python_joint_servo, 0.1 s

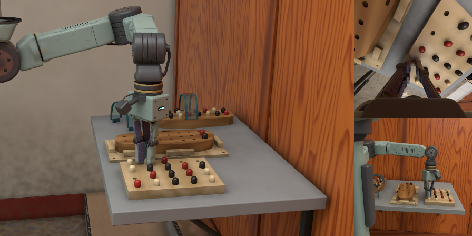R joints -12 104 89 104 76 87 53, 598 -323 41, 0 -1 -100, 58 -81 1, 11. Torso joints 585. Camera 483 -1427 465, 15 95 -29, 99 -15 3
arm.servo_j([-0.212, 1.823, 1.553, 1.817, 1.324, 1.521, 0.919])
arm.gripper.move(0.011)
torso.move(0.585)

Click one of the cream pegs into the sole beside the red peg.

arm.servo_j([-0.214, 1.835, 1.538, 1.812, 1.309, 1.533, 0.919])
arm.gripper.move(0.000)
